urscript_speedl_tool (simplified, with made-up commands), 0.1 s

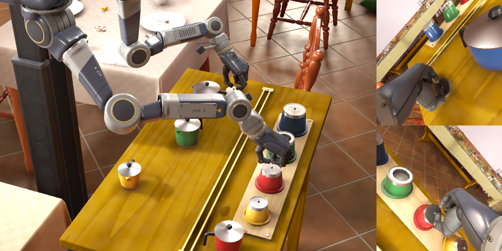R 243 1073 1294, 0 100 0, 100 0 -7, 5, tips 18 32 106, 18 62 108, 6 43 74, -10 40 66, -21 39 59. L 171 1152 1822, 5 100 -4, -75 6 65, 5, tips 17 -32 106, 18 -62 108, 7 -43 74, -10 -40 66, -21 -39 59. Base. Camera 1159, 0 59 81, 100 0 0

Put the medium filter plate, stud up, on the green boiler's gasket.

right: speedl(in_tool([0.000, 0.000, 0.000, 0.00, 0.00, 0.00]), a=5)
right: rq_move(240)
right: set_thumb([0.000, 0.000, 0.000])
right: set_index([0.000, 0.000, 0.000])
right: set_middle([0.000, 0.000, 0.000])
right: set_ring([0.000, 0.000, 0.000])
right: set_little([0.000, 0.000, 0.000])
left: speedl(in_tool([0.001, 0.001, 0.030, -0.02, 0.02, 0.00]), a=5)
left: rq_move(241)
left: set_thumb([0.000, 0.000, 0.000])
left: set_index([0.000, 0.000, 0.000])
left: set_middle([0.000, 0.000, 0.000])
left: set_ring([0.000, 0.000, 0.000])
left: set_little([0.000, 0.000, 0.000])
set_base([0.000, 0.000, 0.00])
